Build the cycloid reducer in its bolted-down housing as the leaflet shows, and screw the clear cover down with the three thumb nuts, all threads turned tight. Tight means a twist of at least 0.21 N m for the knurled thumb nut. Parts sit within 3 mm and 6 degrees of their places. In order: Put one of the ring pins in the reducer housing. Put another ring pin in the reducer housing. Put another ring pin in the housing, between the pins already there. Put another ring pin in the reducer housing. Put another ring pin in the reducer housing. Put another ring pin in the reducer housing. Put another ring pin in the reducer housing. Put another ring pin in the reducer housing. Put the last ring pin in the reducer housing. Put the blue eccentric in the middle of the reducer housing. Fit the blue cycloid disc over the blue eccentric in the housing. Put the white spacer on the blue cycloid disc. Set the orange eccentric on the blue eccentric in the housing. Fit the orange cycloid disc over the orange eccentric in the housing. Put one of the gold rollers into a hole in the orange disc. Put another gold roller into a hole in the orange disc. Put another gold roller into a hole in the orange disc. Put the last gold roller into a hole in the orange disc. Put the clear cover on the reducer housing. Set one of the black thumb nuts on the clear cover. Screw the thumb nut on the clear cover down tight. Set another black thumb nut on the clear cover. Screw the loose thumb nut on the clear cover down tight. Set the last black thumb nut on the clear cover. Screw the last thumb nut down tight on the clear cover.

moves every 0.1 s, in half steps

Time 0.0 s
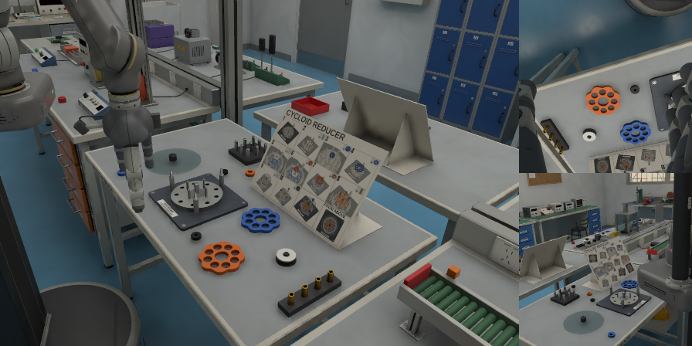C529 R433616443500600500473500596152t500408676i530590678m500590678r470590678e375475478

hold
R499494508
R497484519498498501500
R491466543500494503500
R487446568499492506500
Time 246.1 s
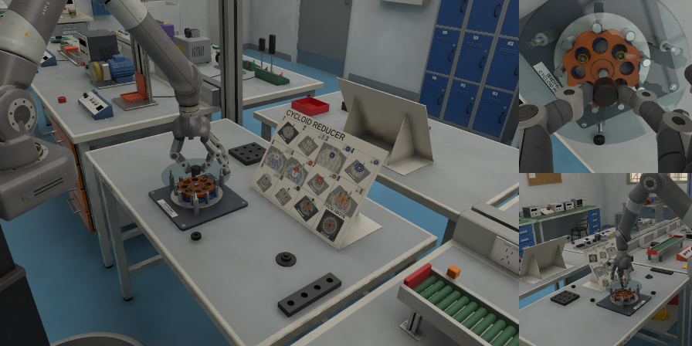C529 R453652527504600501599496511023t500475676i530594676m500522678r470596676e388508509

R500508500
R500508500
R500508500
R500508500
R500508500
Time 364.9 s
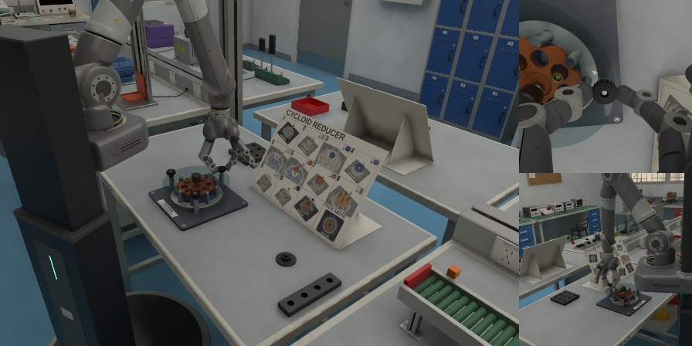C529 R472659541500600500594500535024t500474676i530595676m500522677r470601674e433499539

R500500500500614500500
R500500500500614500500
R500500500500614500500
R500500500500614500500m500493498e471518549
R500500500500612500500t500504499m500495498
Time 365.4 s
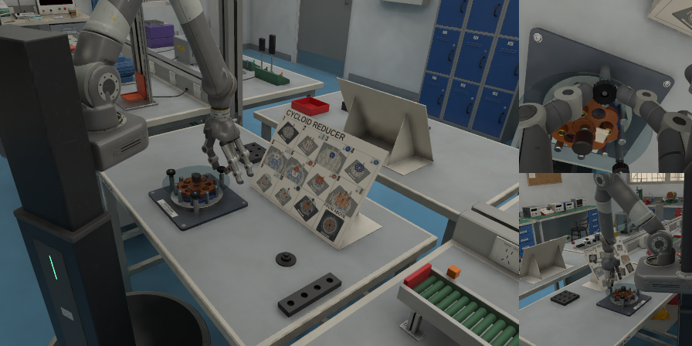C529 R472659541500600500574500432024t500474675i530595676m500522677r470601674e426502550

R500500500500600500500t500501500m500498500
R500500500500576500500t500499500m500501500
R500500500500512500500t500497500m500502500
R499500498500446500500t500496500m500503500
R500500500500406500500t500497500
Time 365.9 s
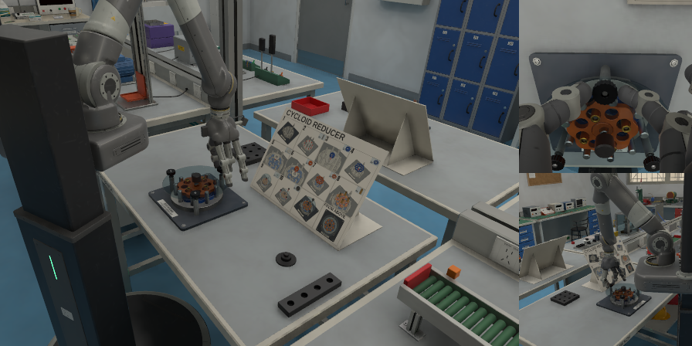C529 R472659541500600500563501423031t500471676i530595676m500525678r470601674e424504554

R500500500500390500500t500499500i500504498m500502500r500503498
R501500502500386500500i500516491m500502500r500513492
R500500500500386500500i500520488r500514491
R500498500500384500500t500499500i500516490r500513491
R500498500500384500500i500514490r500509493
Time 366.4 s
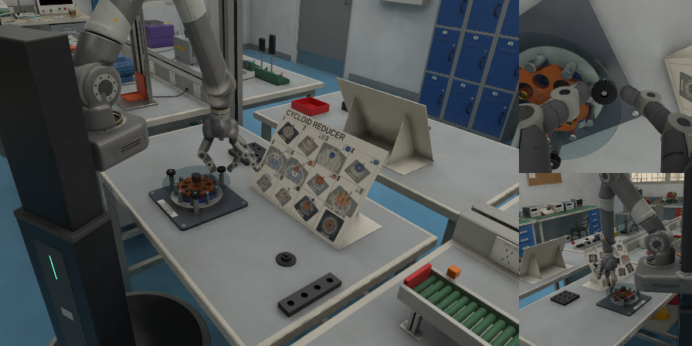C529 R472659541500600500598500522034t500470676i530614665m500527678r470615665e431500542

R500500500500386500500i500510492r500510492
R500500500500386500500i500508493
R498500501500386500500i500505496r500505496
R498500501500386500500t500504500m500496500r500502498
R500500500498386501500t500505500e514498475
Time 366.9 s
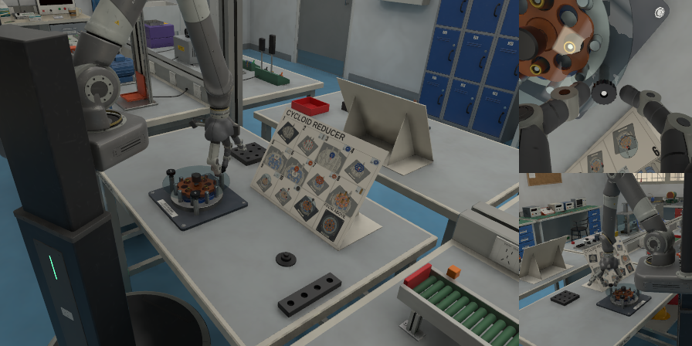C529 R472659541500600500524500597031t500471676i530625657m500526678r470623659e437498532

R500500500498388501500t500501500m500500501
R498500501500402500500t500503499i500498501m500495499r500501499
R500500500500426500500t500507498i500493506m500489497r500499501
R500500500501488502500t500511497i500493506m500483494r500495504
R500500500501554502500t500509497i500492506m500488495r500492506
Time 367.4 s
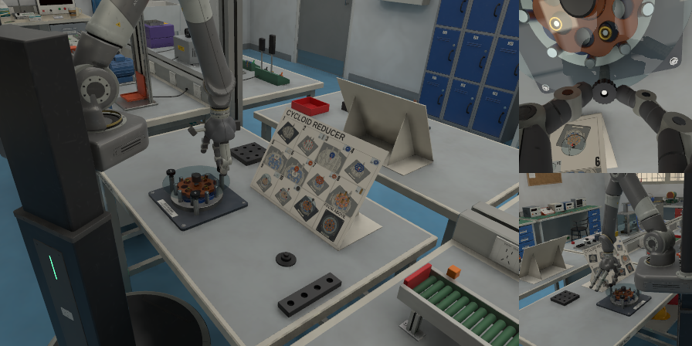C529 R472659541500600500471500596024t500474675i530619662m500521677r470618663e440497526

R500500500500594500500t500509498i500492506m500489496r500491507
R500500500500610500500t500507498i500492506m500490497r500492506
R500500500500616500500i500492505m500491497r500492505e479504539
R500500500500616500500i500492505r500496503
R500500500500616500500t500506499i500492505m500492498r500497502
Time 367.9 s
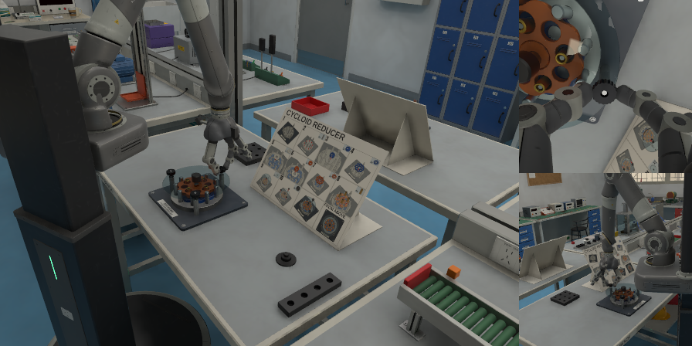C529 R472659541500600500570500572024t500474675i530606670m500522677r470608670e435498535

R500500500500614500500i500492505r500496502
R500500500500614500500t500505499i500492504m500493498r500499500
R500500500500614500500i500495502m500494498r500499500
R500500500500614500500t500504499i500498500m500495499r500499501
R500500500500614500500t500503499i500504498m500497499r500498501
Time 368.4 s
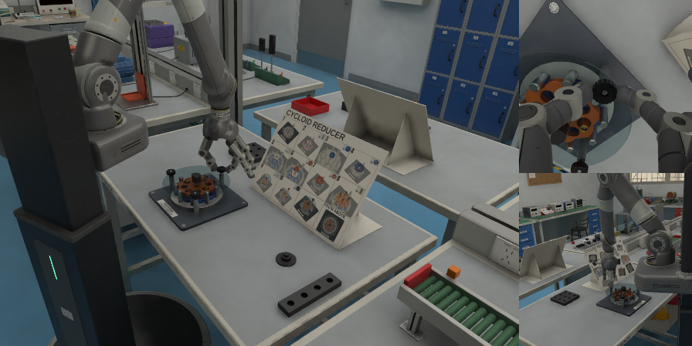C529 R472659541500600501595501470025t500474676i530598674m500522678r470605672e430500545

R500500500500614500500t500502499i500508496r500501499
R500502500500612500500m500498499r500504497
R501502502500600500500t500501500i500499500m500499500r500502499e472524551
R500500500498582501500t500499500i500494503m500501500r500499501
R500500500499546498500t500498500m500502500
